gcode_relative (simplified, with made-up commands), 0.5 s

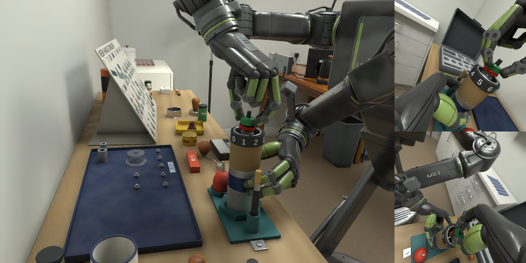R 519 22 195, 0 -1 -100, -45 89 -1, 19, tips 16 29 124, 23 62 125, 6 64 125, -10 40 60, -21 40 54. L 519 25 75, 90 -23 -37, -25 -97 1, 47, tips 15 -16 124, 24 -78 125, 6 -78 125, -10 -43 56, -22 -42 50. Base. Camera 859 405 350, -49 -80 -35, -86 51 3

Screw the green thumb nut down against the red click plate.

T1 G91 G1 X0.0 Y1.6 Z0.2 A0.3 B-0.5 C-50.1 S4.2
T1 M100 (thumb) -0.2 5.5 -1.8
T1 M100 (index) -0.6 -2.1 -0.7
T1 M100 (middle) 0.4 -1.9 -1.4
T1 M100 (ring) -0.9 1.7 -2.2
T1 M100 (little) -0.5 1.4 -2.0
T2 G91 G1 X0.0 Y-0.3 Z0.0 A0.0 B0.0 C0.0 S32.6
